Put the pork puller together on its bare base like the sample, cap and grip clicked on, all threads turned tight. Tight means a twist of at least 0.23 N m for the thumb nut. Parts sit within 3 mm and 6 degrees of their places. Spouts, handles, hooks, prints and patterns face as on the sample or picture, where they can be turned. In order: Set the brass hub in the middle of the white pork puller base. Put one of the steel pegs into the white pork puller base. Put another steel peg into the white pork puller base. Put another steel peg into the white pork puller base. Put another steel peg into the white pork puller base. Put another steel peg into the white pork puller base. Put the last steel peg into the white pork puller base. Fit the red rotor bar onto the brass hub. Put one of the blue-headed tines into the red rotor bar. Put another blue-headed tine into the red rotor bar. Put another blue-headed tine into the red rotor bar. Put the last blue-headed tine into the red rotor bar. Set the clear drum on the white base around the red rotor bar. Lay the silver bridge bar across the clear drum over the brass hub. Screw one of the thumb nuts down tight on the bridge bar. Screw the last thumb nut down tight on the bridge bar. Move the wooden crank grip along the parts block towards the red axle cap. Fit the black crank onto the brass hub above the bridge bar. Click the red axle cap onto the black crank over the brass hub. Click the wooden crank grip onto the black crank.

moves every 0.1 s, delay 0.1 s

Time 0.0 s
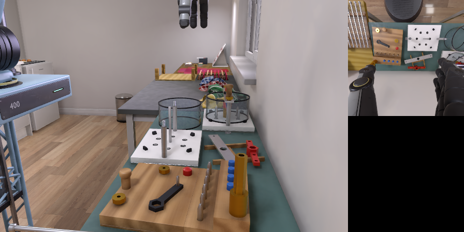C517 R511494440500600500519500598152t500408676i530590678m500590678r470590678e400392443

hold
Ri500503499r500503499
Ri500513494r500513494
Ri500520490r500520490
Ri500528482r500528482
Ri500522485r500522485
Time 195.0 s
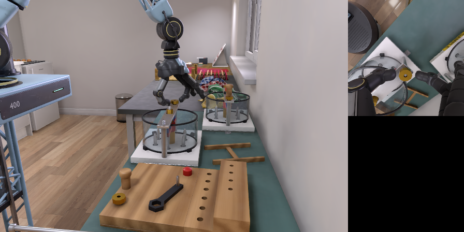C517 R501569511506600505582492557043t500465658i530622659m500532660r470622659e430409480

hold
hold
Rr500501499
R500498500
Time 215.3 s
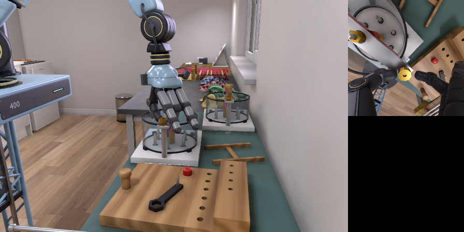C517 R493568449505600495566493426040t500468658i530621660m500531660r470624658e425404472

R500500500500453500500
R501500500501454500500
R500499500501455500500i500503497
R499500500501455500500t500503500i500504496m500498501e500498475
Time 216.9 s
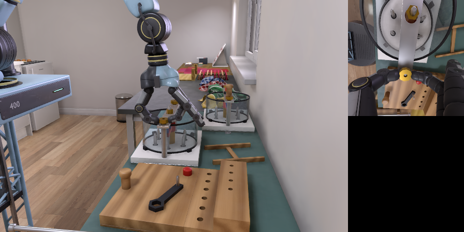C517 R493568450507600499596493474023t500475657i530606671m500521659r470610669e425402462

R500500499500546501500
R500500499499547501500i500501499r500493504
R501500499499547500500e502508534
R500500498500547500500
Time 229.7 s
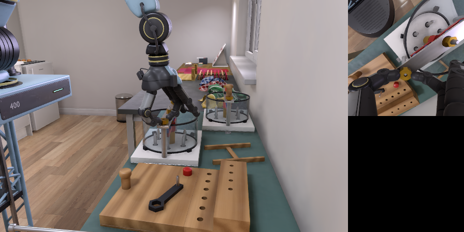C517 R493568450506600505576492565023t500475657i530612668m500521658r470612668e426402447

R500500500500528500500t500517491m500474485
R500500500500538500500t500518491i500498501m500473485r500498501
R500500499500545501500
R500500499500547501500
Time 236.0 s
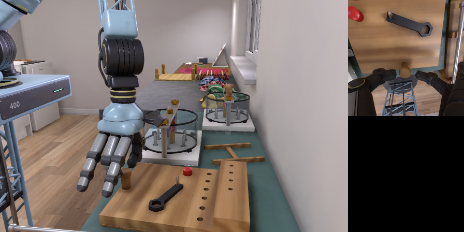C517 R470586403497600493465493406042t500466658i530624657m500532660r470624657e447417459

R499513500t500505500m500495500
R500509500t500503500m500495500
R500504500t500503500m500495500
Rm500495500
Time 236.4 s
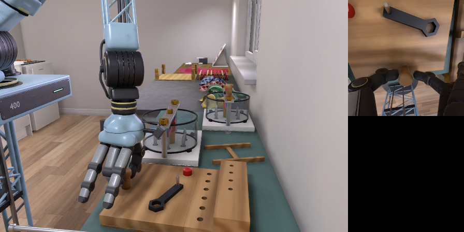C517 R470592403497600493465493406030t500472658i530624657m500526660r470624657e450420456

R500500500t500503500m500495500
Rt500503500m500495500
Rt500504500m500495500
Rt500504500m500495500
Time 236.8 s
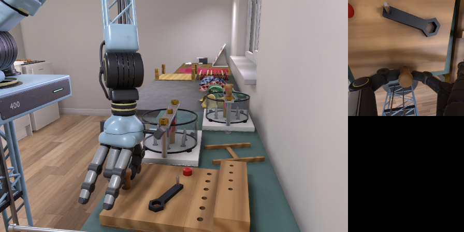C517 R470592403498600493465493406022t500475658i530624657m500520660r470624657e450419455

Rt500499500m500499500
Rt500503497i500497503m500493496r500497503
R500499500t500507495i500493506m500487492r500493506
R501496500t500511494m500482490
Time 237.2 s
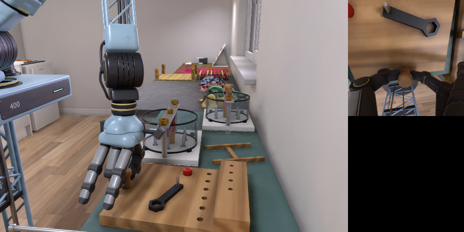C517 R470592403498600493465493406017t500476657i530622659m500517659r470622659e450419455

R502493500i500492506m500484492r500492506
R505495500t500511495i500492506m500484492r500492506
R508500501t500509497i500495504m500488495r500495504
R507505501t500503499i500501499m500495498r500501499
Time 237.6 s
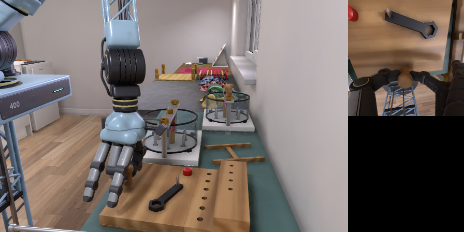C517 R472590403498600493465493406016t500477657i530613666m500516658r470613666e450419458

R503507500t500499500i500505496m500499500r500505496
R500505500m500500499
R499502500t500499499m500500499
Rt500499499m500500499
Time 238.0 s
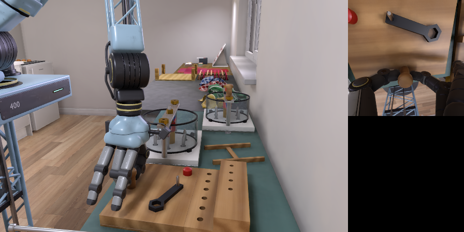C517 R473592403497600493465493406019t500475657i530618663m500518659r470618663e451421457

Rt500497500m500502499
Rt500492502i500503498m500509500r500503498
Rt500487502i500505496m500515501r500505496
Rt500489501i500505496m500514501r500505496
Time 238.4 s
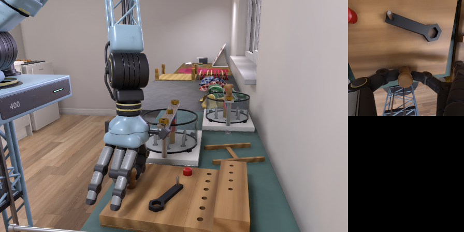C517 R472592403498600493465493406033t500469658i530620661m500525659r470620661e451421457

Rt500494501m500508501
Rt500499500i500503498r500503498
hold
R500499500
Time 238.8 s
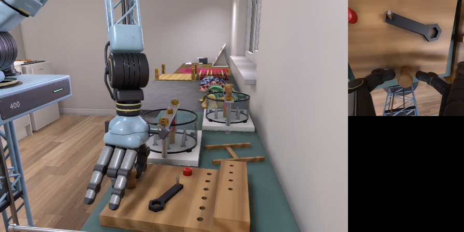C517 R472592403498600493465493406046t500464658i530625657m500533660r470625657e451421457

R500494500t500500501m500499500
R500488500t500502500i500499500m500495499r500499500
R499480499t500499500i500502498m500500501r500502498
R500475499t500502499i500501499m500496499r500501499
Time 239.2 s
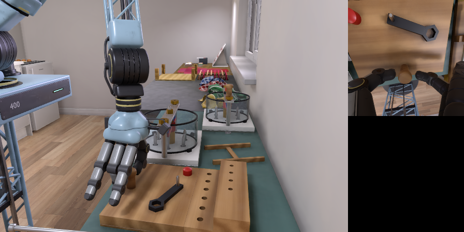C517 R472587403498600493465493407043t500464658i530620661m500530659r470620661e448418459

R500478499m500502501
R500486500i500505496r500505496
R500493500
hold
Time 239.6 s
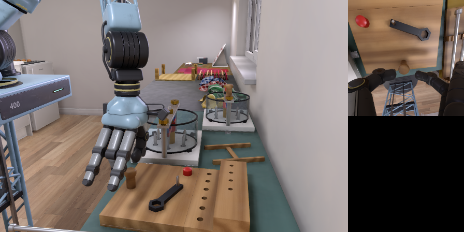C517 R472580403498600493465493406043t500465658i530624658m500532660r470624658e443414463

Ri500501499r500501499
hold
hold
R500505500
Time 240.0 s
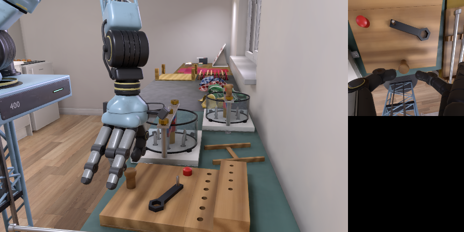C517 R472580403498600493465493406043t500466658i530625657m500532660r470625657e443414463

R500510500e509506498
R500514500e511508496
R500516501t500503500m500498500e511509492
R500518501t500506500m500495500e512509490
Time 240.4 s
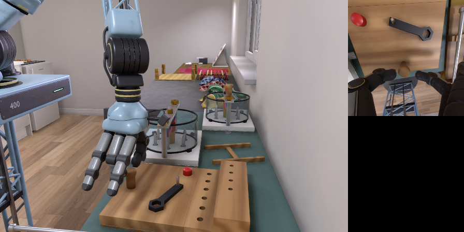C517 R472586403497600493465493406043t500466658i530625657m500532660r470625657e447417461

R500518501m500495500e512509489
R500514500t500505500m500495500e509507490
R500509500m500495500e505505493
R500504500t500503500m500495500e502502496
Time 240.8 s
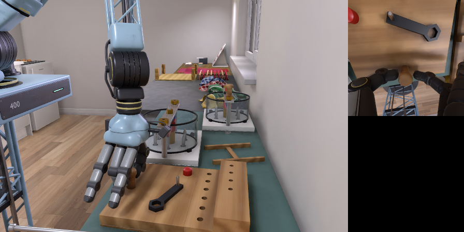C517 R472592403497600493465493406031t500471658i530625657m500526660r470625657e451421458

R500501500m500495500e501500498
Rt500503500m500495500e500500499
Rt500503500m500495500
Rt500504500m500495500
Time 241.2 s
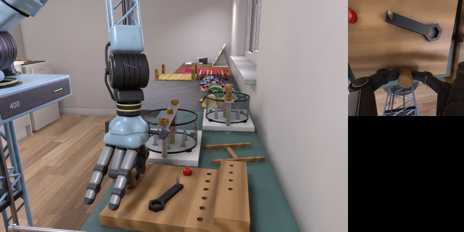C517 R473592403498600493465493406023t500474658i530625657m500520660r470625657e452421457

Rt500504500m500495500
Rt500504500m500495500
Rt500503498i500497502m500494497r500497502
Rt500507495i500494505m500487492r500494505
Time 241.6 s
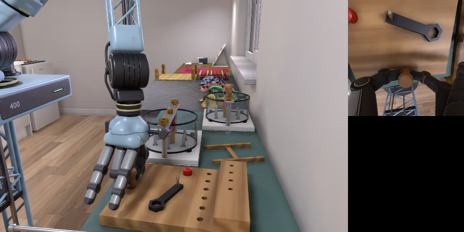C517 R473592403498600493465493406018t500476659i530624657m500518661r470624657e452421457

R500496500t500511493i500493506m500481488r500493506
R500493501t500510494i500492506m500483490r500492506
R501495505t500511495i500492506m500481491r500492506
R502500507t500508496i500495503m500486493r500495503
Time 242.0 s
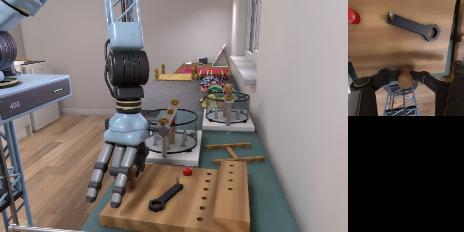C517 R473590404498600493465493407016t500477657i530615665m500516659r470615665e450420459

R502505505t500503499i500502499m500495498r500502499
R501507502t500499500i500506496m500500499r500506496
hold
R500501500t500499499i500502498m500500499r500502498
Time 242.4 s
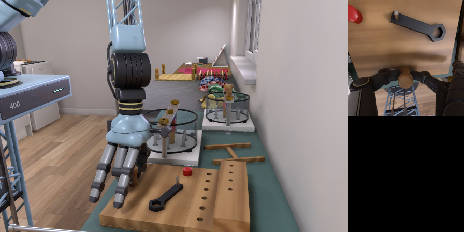C517 R473593406497600493465493406019t500476658i530619662m500518660r470619662e452421459

Rt500499500m500500499
Rt500497500m500503500
Rt500492501i500502498m500509500r500502498
Rt500488500i500504497m500514500r500504497
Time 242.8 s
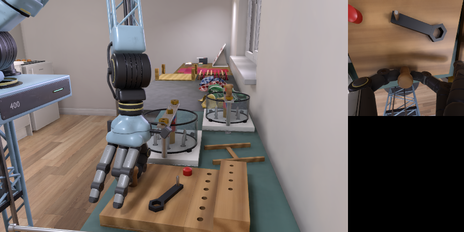C517 R473593406498600493465493406024t500473658i530619662m500521659r470619662e452421459

Rt500489501i500505496m500513500r500505496
Rt500493501m500508501
Ri500503498m500499501r500503498
Rt500502500m500496501
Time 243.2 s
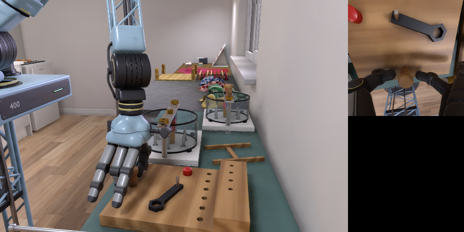C517 R473593406498600493465493406046t500463658i530624658m500532660r470624658e452421459

Rt500504500m500495500
Rm500495500
Rt500503500m500495500
Rt500504500m500495500
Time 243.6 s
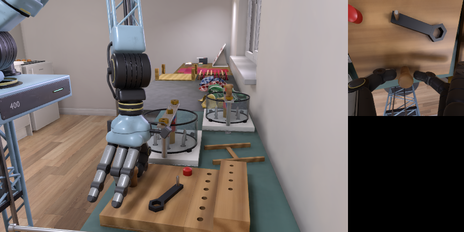C517 R473593406498600493465493406036t500467658i530623658m500526660r470623658e452421459

Rt500506500m500495500
Rm500495500
Rt500505500m500495500
Rt500504500m500495500
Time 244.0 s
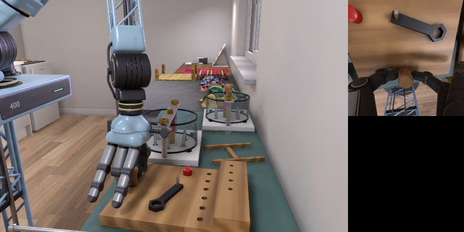C517 R473593406498600493465493406025t500472658i530623659m500521660r470623658e452421459

Rt500504500m500495500
Rt500504499m500495500
Rt500505499m500495500
Rt500503498i500501499m500495497r500501499
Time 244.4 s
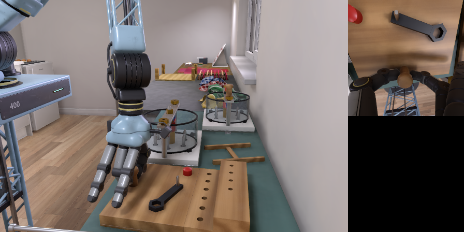C517 R473593406498600493465493406018t500475659i530623659m500517661r470623658e451421459

Rt500507496i500497502m500488493r500497502
Rt500511493i500493505m500482488r500493505
Rt500511494i500491507r500491507
Rt500512494i500494505m500481490r500494505
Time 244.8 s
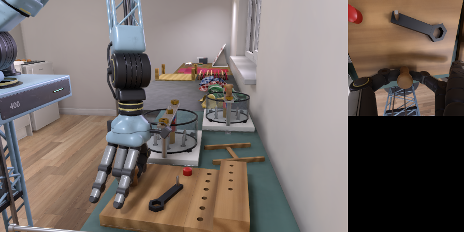C517 R473593406498600493465493406016t500476657i530613667m500515659r470613667e452421459

Rt500511495i500497502r500497502
R500497500500502500500i500499501r500499501
R501493501500504500500i500498501r500498501
R504491507500512500500i500497502r500497502
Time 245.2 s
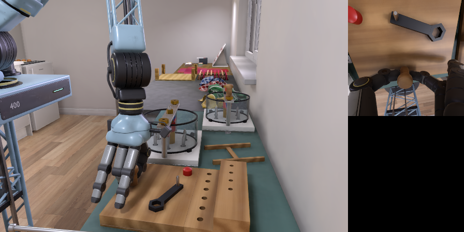C517 R473591406497600494463493408015t500476657i530609669m500515659r470609669e451420460

R509491513500521500500
R514493520500528500500i500496502r500496502
R517497523500531500500
R515501522500529501500
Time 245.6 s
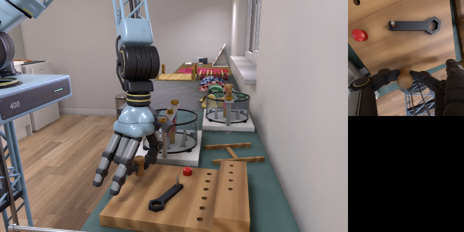C517 R479588414495600495430494429015t500476657i530604672m500515659r470604672e451424476

R513504519500526501500i500496502r500496502e507518533
R509506514500521500500e506516524
R506508509500515500500t500510496i500496502m500484492r500496502e506512513
R503507503500509500500t500504498i500501500m500493497r500501500
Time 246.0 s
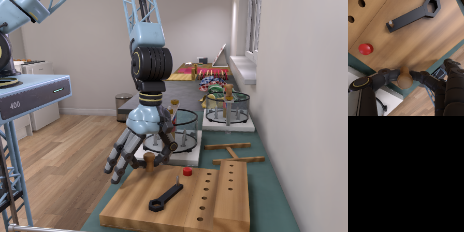C517 R483591420493600497411493455015t500476658i530601674m500515659r470601674e454431486

R501507501t500499500i500503499m500499500r500503499
R499504500500501499500m500500499
Rt500499500i500501499m500500499r500501499
R500500500m500500499
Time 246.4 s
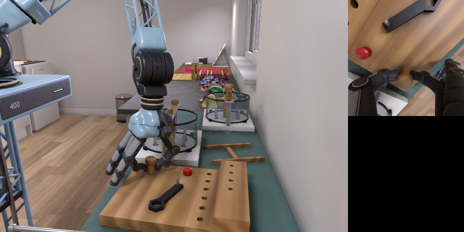C517 R483592421494600497409493459019t500475658i530604673m500517660r470604673e455432486

Rt500498500m500502500
Rt500494500i500505497m500507500r500505497
Rt500489501i500513491m500513500r500513491
Rt500489500i500514490m500514500r500514490
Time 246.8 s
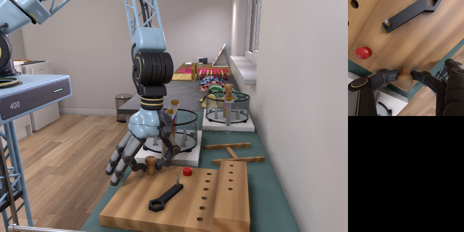C517 R483593421494600497409493459029t500470658i530608670m500523660r470608670e455432486

Rt500492501i500513490m500511500r500513490
Rt500497499i500510492r500510492
Ri500507494r500507494
Rt500501500i500505496r500505496
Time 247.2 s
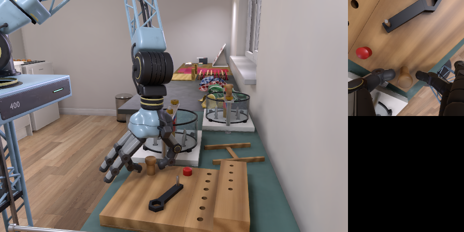C517 R483593421494600497409493458047t500463657i530622659m500533660r470622659e455432486

hold
R500498500
R500492500
R500485500t500501500m500498500
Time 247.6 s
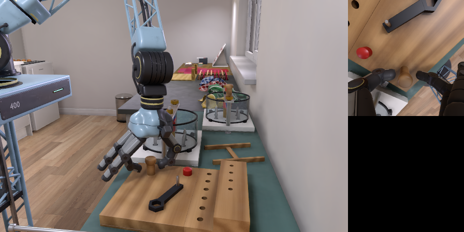C517 R484591421494600497409493458046t500464658i530625657m500534660r470625657e454431486

R500480499500502500500t500504500m500495500
R501480496500506501500
R504482488500515500500m500495500
R508485477500526500500t500505500m500496500
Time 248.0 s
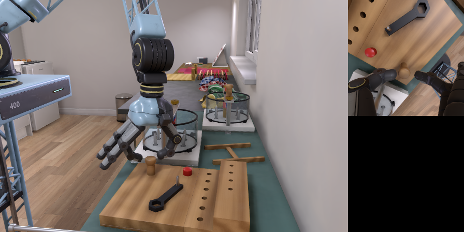C517 R484583418494600498405494469038t500467658i530625657m500529660r470625657e450428488

R513489464500536500500t500503499i500499501m500497499r500499501
R517494455500540500500t500500499i500501500m500500501r500501500e529526489
R517500454500539500500t500502500m500499500
R515505459500535500500t500502499i500498502m500494498r500498502
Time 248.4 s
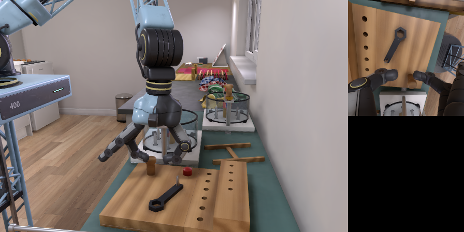C517 R491579401494600502404493525034t500469657i530625656m500527660r470625656e461438483

R511508469500527500500t500500501i500498501m500499500r500498501
R508509478499519499500t500501500i500501499m500501500r500500499
R505509487499511499500r500502498
R502509494i500505496r500505496
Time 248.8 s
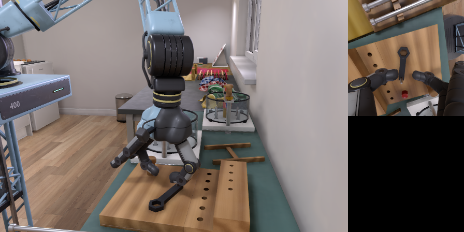C517 R494583391495600504416493554032t500470658i530622660m500526660r470620661e469446477

hold
R500501500i500501498
R500499501500500500500r500501499
R500500500
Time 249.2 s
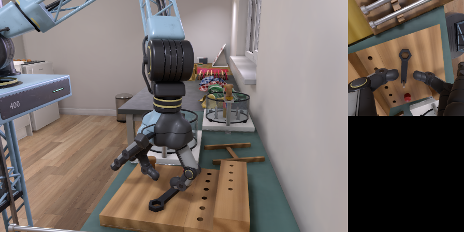C517 R495585390495600504416494555032t500471658i530624657m500527660r470625657e470447476

Ri500501500
hold
hold
R500506501
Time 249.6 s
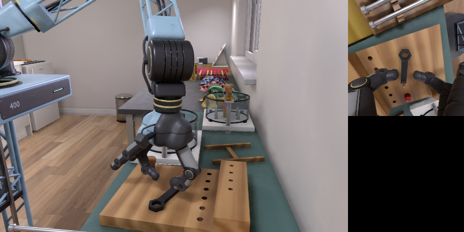C517 R495585390495600504416494555032t500471658i530625656m500527660r470625657e470447476

R500512501500500499500t500502500m500499500
R501518500500501499500t500505500m500495500e507511498
R500520499
R500518500
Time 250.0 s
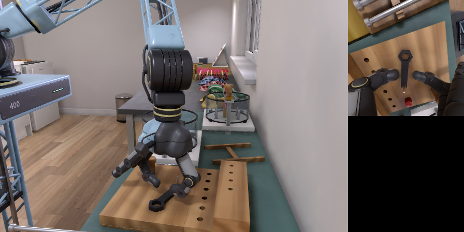C517 R495592390495600504417494555026t500474658i530624657m500523660r470625657e472451475

R500513500t500503500m500495500
R500507500
Rt500503500m500496500
Rm500495500
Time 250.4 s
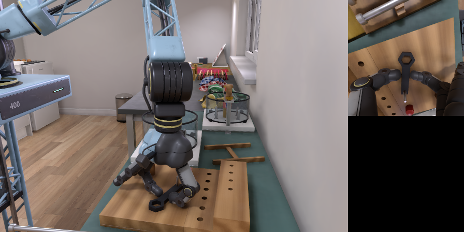C517 R495595390496600504417494555019t500477657i530624657m500519660r470625657e474453474

R499500501t500503500
Rt500500501m500499500
Rt500501499i500499500m500498498r500498501
Rt500503498i500496503m500494496r500495504
Rt500505497i500492507m500491495r500493506
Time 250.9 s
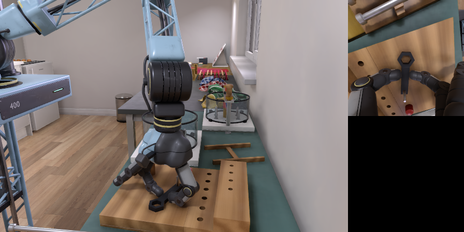C517 R495595390496600504417494555015t500478657i530621661m500517659r470622659e474453474

Ri500492506m500492496r500492506
Rt500505498i500494505m500492497r500492506
R500497500t500508497i500495504m500488495r500492506
R500491500i500493504m500487494r500492505
